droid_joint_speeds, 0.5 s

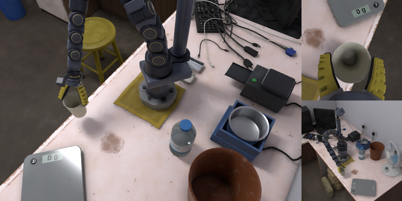R joints 109 10 22 36 -43 1 126, 18 -334 152, 46 -32 -83, -57 -82 0, 66. Camera 551 -205 872, -51 16 -84, 31 95 -1

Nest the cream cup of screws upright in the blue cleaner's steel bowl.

[-0.27, -0.11, 0.10, 0.01, -0.05, 0.14, -0.03, 0.31]
